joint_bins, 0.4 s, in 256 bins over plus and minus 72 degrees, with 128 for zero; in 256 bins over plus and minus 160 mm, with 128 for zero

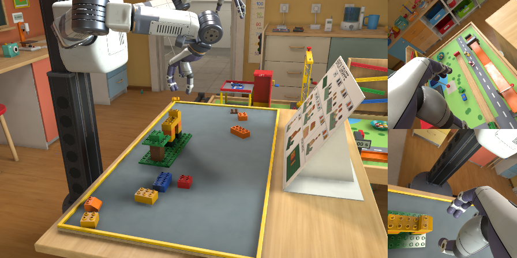R joints 112 47 -118 80 -43 103 56, 488 -300 179, 0 -1 -100, -89 46 -1, 44, tips 15 17 124, 23 76 125, 7 76 125, -10 42 64, -21 39 59. L joints 101 62 -68 107 78 -92 42, 537 301 338, 0 0 -100, -100 0 0, 96, tips 15 12 123, 21 -106 124, 4 -106 125, -13 -107 122, -28 -104 102. Torso joints 614. Camera 807 -1339 517, -24 88 -40, 97 25 -1

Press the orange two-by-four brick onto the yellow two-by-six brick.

122 126 128 119 138 97 168 118 128 128 128 128 128 128 128 128 128 128 127 129 128 128 129 128 128 128 128 128 128 128 255 128 128 128 128 128 128 128 128 128 128 128 128 128 128 128 128
